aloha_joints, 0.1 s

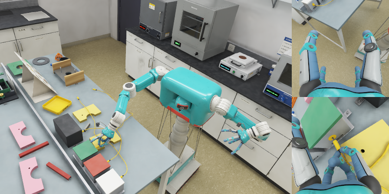R joints 84 26 -68 48 -130 57 52, 755 -156 49, 69 -4 -72, -72 4 -69, 67, tips 0 -98 105, 7 0 124, 0 -17 79, -8 0 124. L joints -26 57 70 127 -57 94 -89, 240 447 188, 51 -59 -62, -43 -80 40, 126, tips 0 73 123, 73 0 123, 0 -73 123, -73 0 123. Torso joints 370. Base. Camera 1316 645 1214, -61 -50 -61, -68 73 8
[-0.451, 0.995, 1.228, 2.217, -1.001, 1.645, -1.555, 1.00, 0.000, 0.073, 0.123, 0.073, 0.000, 0.123, 0.000, -0.073, 0.123, -0.073, 0.000, 0.123, 1.458, 0.446, -1.191, 0.840, -2.272, 0.995, 0.901, 0.54, 0.000, -0.098, 0.105, 0.007, 0.000, 0.124, 0.000, -0.017, 0.079, -0.008, 0.000, 0.124, 0.370, 0.000, 0.000, 0.000]

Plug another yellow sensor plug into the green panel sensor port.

[-0.451, 0.996, 1.228, 2.217, -1.001, 1.645, -1.554, 1.00, 0.000, 0.073, 0.123, 0.073, 0.000, 0.123, 0.000, -0.073, 0.123, -0.073, 0.000, 0.123, 1.462, 0.436, -1.189, 0.819, -2.267, 0.988, 0.890, 0.53, 0.000, -0.098, 0.106, -0.008, 0.000, 0.114, 0.000, -0.017, 0.079, 0.007, 0.000, 0.115, 0.370, 0.000, 0.000, 0.000]
